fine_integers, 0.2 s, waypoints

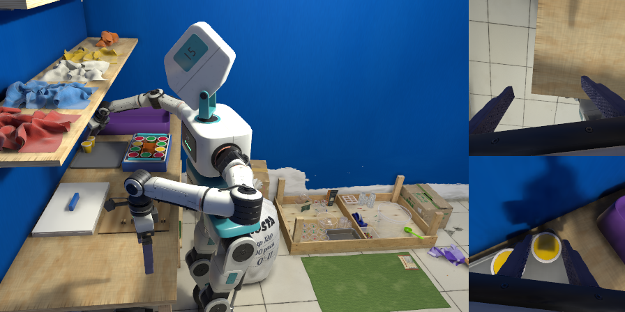R 516 -789 61, 39 -45 -80, -76 -65 0, 55. L 380 350 162, 0 0 -100, 0 -100 0, 128. Base. Camera 462 1201 956, -35 -81 -47, -93 37 5
51587,-78914,6134,25043,-11533,8322,5484,37961,34962,16181,31410,14,15,12800,0,0,0

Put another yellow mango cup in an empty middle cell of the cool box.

51581,-78918,6523,25078,-11513,8358,5314,37958,34974,16186,31411,15,13,12800,-2,-1,2
